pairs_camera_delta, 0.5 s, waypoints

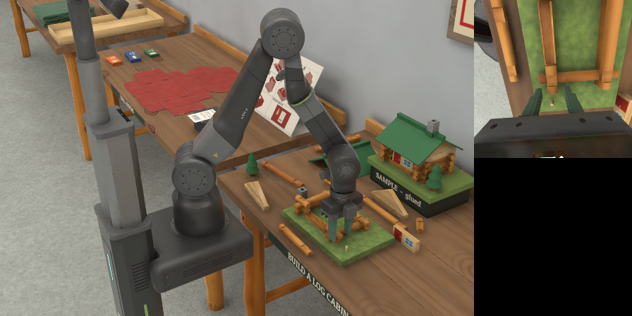R 285 207 1570, 5 86 50, 86 -29 42, 42. Base. Camera 1036, -4 -86 -50

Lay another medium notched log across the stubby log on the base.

position x=-47 y=-27 z=+2 rotation rx=+0.0 ry=+0.2 rz=+0.2 | base forward=+0 left=+0 turn_left=+0.0
